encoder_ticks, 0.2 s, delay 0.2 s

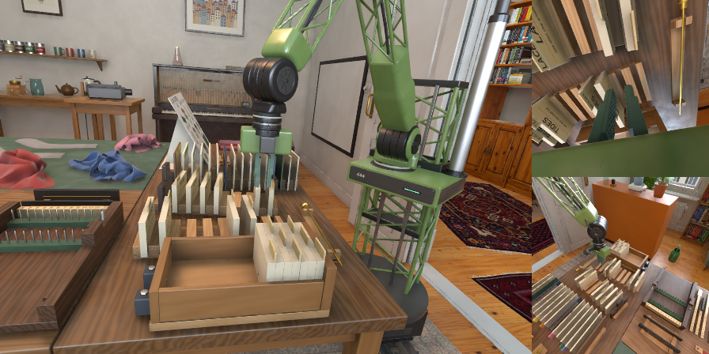R joints -2 35 109 0 36 -52, 804 21 108, 0 0 -100, -80 60 0, 16. Torso joints 577. Base. Camera 1241 493 346, -65 -69 -31, -74 67 7
2029,2448,3286,2049,2455,1458,16,577,0,0,2048

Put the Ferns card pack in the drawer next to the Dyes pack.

2097,2417,3372,2046,2402,1408,16,577,0,0,2048
